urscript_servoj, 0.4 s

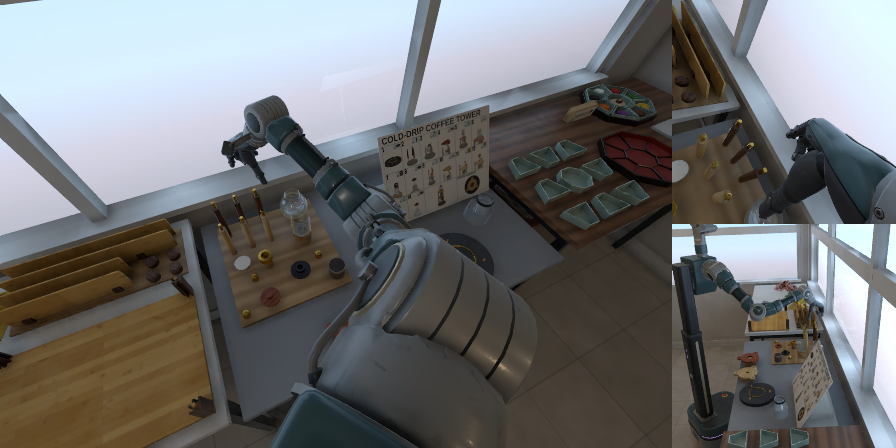R joints 23 41 8 78 41 -72 -9, 583 -475 252, 0 1 -100, 100 -10 0, 71, tips 15 -12 123, 16 104 124, 6 44 79, -10 40 77, -21 38 76. Torso joints 811. Base. Head -61 53. Camera 89 -71 804, 29 -53 -80, -88 -48 0
servoj([0.4031, 0.7149, 0.1361, 1.3618, 0.7173, -1.2518, -0.1524])
rq_move(66)
set_thumb([0.015, -0.012, 0.123])
set_index([0.016, 0.104, 0.124])
set_middle([0.006, 0.044, 0.079])
set_ring([-0.010, 0.040, 0.077])
set_little([-0.021, 0.038, 0.076])
set_torso([0.811])
set_base([0.000, 0.000, 0.0000])
set_head([-1.0703, 0.9212])

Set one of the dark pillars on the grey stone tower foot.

servoj([0.4068, 0.7193, 0.1370, 1.3657, 0.7200, -1.2601, -0.1509])
rq_move(81)
set_thumb([0.015, -0.006, 0.124])
set_index([0.015, 0.098, 0.125])
set_middle([0.006, 0.043, 0.075])
set_ring([-0.011, 0.040, 0.067])
set_little([-0.021, 0.039, 0.059])
set_base([0.000, 0.000, 0.0001])
set_head([-1.0686, 0.9211])
